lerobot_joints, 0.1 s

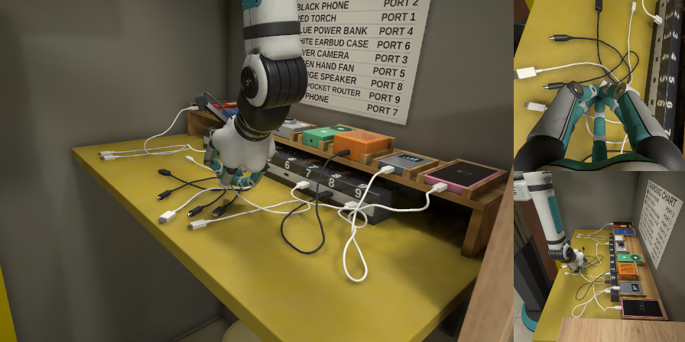R joints 49 70 102 51 45 -62, 399 -177 65, 19 62 -77, 84 -51 -20, 7, tips 0 -12 146, 8 -3 144, 6 9 146, -6 10 146, -10 -4 145. Torso joints 964. Base. Camera 27 -681 300, 62 71 -34, 77 -64 5
{"j1.pos": 48.6, "j2.pos": 70.3, "j3.pos": 101.6, "j4.pos": 51.0, "j5.pos": 44.6, "j6.pos": -62.0, "grip.pos": 4, "thumb_x.pos": 0.0, "thumb_y.pos": -11.8, "thumb_z.pos": 145.9, "index_x.pos": 8.4, "index_y.pos": -2.8, "index_z.pos": 144.2, "middle_x.pos": 6.3, "middle_y.pos": 9.1, "middle_z.pos": 145.8, "ring_x.pos": -6.1, "ring_y.pos": 9.9, "ring_z.pos": 145.6, "little_x.pos": -9.6, "little_y.pos": -4.5, "little_z.pos": 145.2, "t1.pos": 963.7, "forward.pos": 0.0, "left.pos": 0.0, "turn_left.pos": 0.0}

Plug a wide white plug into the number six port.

{"j1.pos": 49.0, "j2.pos": 69.5, "j3.pos": 105.6, "j4.pos": 62.8, "j5.pos": 42.0, "j6.pos": -65.6, "grip.pos": 0, "thumb_x.pos": 0.0, "thumb_y.pos": -6.1, "thumb_z.pos": 142.4, "index_x.pos": 3.0, "index_y.pos": -1.4, "index_z.pos": 141.0, "middle_x.pos": 2.0, "middle_y.pos": 3.1, "middle_z.pos": 141.8, "ring_x.pos": -2.2, "ring_y.pos": 2.9, "ring_z.pos": 141.5, "little_x.pos": -2.5, "little_y.pos": -1.1, "little_z.pos": 141.0, "t1.pos": 963.7, "forward.pos": 0.0, "left.pos": 0.1, "turn_left.pos": 0.0}
